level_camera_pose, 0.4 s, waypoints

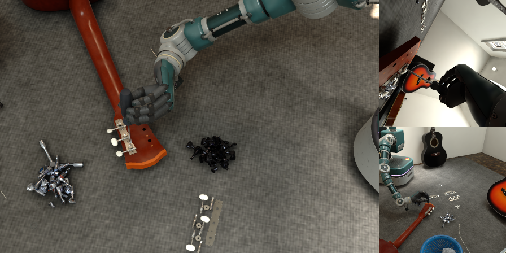R -59 846 469, -83 -1 -55, 54 -20 -82, 19, tips 4 28 123, 21 61 125, 4 63 127, -13 63 123, -27 63 109. Camera 1004, 7 88 46, 100 -8 0
R485711367417499445554480418019t500500500i500500500m500500500r500500500l500500500

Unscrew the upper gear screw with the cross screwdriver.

R485710367402505479520480404004t506523494i499488496m500494498r500495498
